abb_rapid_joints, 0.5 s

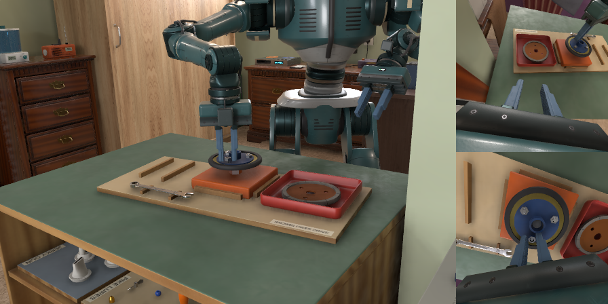R joints 74 39 -80 72 -101 85 -153, 557 -266 90, 0 1 -100, -9 100 1, 18. L joints 47 43 -63 128 37 -66 -143, 445 57 158, 55 -45 -70, -64 -77 -1, 36. Torso joints 400. Base. Camera 1516 -156 396, -95 -11 -30, -10 99 -4
T_ROB_R: MoveAbsJ [73.6,39.1,-80.2,71.7,-101.5,85.0,-153.1], vmax, fine, tool0;
T_ROB_R: g_MoveTo 17.6;
T_ROB_L: MoveAbsJ [47.5,43.1,-63.2,127.8,36.7,-66.5,-143.1], vmax, fine, tool0;
T_ROB_L: g_MoveTo 36.0;
Set_torso [400.2];
Set_base [0.0,0.0,0.0];

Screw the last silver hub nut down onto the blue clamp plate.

T_ROB_R: MoveAbsJ [73.0,39.1,-79.3,71.9,-102.1,85.4,-135.7], vmax, fine, tool0;
T_ROB_R: g_MoveTo 7.2;
